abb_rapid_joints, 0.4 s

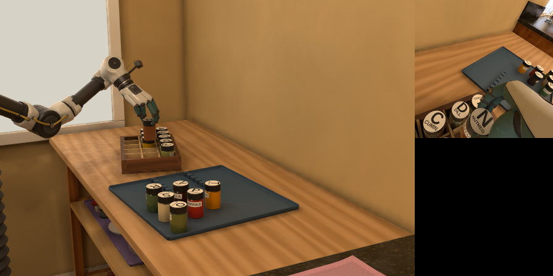R joints 60 -11 66 -45 -100 80, 664 -234 165, 26 3 -96, 12 -99 0, 39, tips 15 20 124, 24 74 126, 7 74 126, -10 42 56, -22 42 51. Torso joints 252. Base. Camera -465 -1883 637, 62 74 -26, 76 -65 -1
MoveAbsJ [59.9,-11.3,65.7,-45.0,-99.9,80.3], vmax, fine, tool0;
g_MoveTo 38.8;
Set_thumb [14.7,20.2,124.2];
Set_index [24.2,73.6,125.7];
Set_middle [6.7,74.4,125.6];
Set_ring [-9.7,42.5,55.8];
Set_little [-22.0,41.7,50.6];
Set_torso [251.5];
Set_base [0.0,0.0,0.0];

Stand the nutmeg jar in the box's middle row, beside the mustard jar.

MoveAbsJ [54.6,-11.1,64.3,-44.6,-95.2,83.8], vmax, fine, tool0;
g_MoveTo 24.2;
Set_thumb [15.7,35.0,121.2];
Set_index [22.2,65.6,123.7];
Set_middle [6.7,66.4,123.6];
Set_ring [-9.9,41.9,56.2];
Set_little [-21.5,41.3,51.2];
